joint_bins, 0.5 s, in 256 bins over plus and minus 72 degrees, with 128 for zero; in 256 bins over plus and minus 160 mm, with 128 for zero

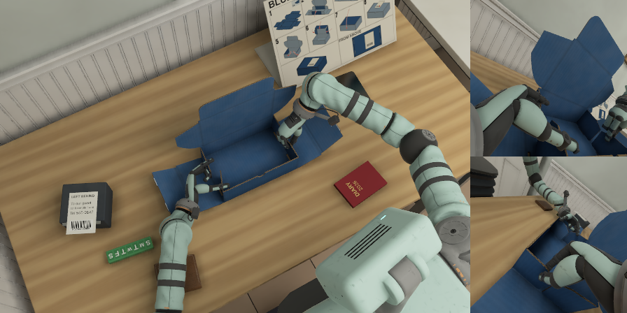R joints 64 40 -38 73 127 -101 -18, 544 -124 60, -17 1 -98, 3 100 0, 0, tips 12 33 104, 14 44 105, 5 38 53. L joints 30 37 -25 94 107 -26 30, 563 95 73, 4 -98 -17, -100 -4 -4, 54, tips 21 9 104, 12 -78 107, 5 -37 63. Torso joints 196. Base. Camera 80 271 1323, 37 -18 -91, -47 -88 -2

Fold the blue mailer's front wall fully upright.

133 140 130 138 136 129 148 4 127 116 131 126 140 131 128 128 129 128 128 128 127 128 128 128 136 138 123 130 131 127 128 128 128 126 128 128 128 128
